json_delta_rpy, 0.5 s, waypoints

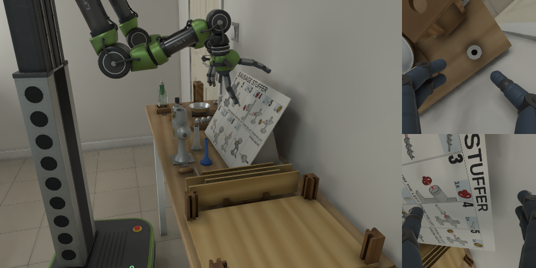R 640 -222 265, 72 0 -69, 69 0 72, 126, tips 0 -75 146, 12 74 147, -12 74 147. L 602 379 128, -1 0 -100, 61 79 -1, 61, tips 0 39 146, 12 -39 146, -12 -39 146. Base. Camera 384 -1276 545, 8 92 -40, 100 -9 -1

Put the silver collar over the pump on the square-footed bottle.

{"right": {"position": {"x": -0.3, "y": 0.0, "z": 0.1}, "index": {"index_x": 0.0, "index_y": -0.1, "index_z": 0.0}, "middle": {"middle_x": 0.0, "middle_y": -0.1, "middle_z": 0.0}}, "left": {"position": {"x": 5.1, "y": 14.7, "z": -84.3}, "rotation": {"roll": 0.0, "pitch": -0.5, "yaw": -2.8}, "grip": 0.49, "thumb": {"thumb_x": 0.0, "thumb_y": 0.2, "thumb_z": 0.0}, "index": {"index_x": 0.0, "index_y": -0.6, "index_z": 0.1}, "middle": {"middle_x": 0.0, "middle_y": -0.1, "middle_z": 0.1}}}
